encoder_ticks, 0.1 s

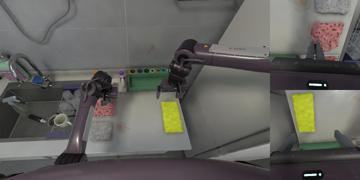R joints 91 42 -110 98 -70 -2 145, 475 -202 228, 0 0 -100, 0 100 0, 110. L joints 13 -4 -5 85 -34 -96 35, 510 126 145, 4 0 -100, 8 100 1, 4. Torso joints 912. Base. Camera 128 -5 811, 56 -3 -83, -5 -100 0
3084,2530,793,3162,1247,2025,3699,110,2192,1999,1992,3014,1658,953,2447,4,912,0,0,2048

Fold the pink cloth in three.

3084,2530,793,3162,1247,2025,3699,110,2207,1980,1995,3037,1661,918,2442,6,912,0,0,2048
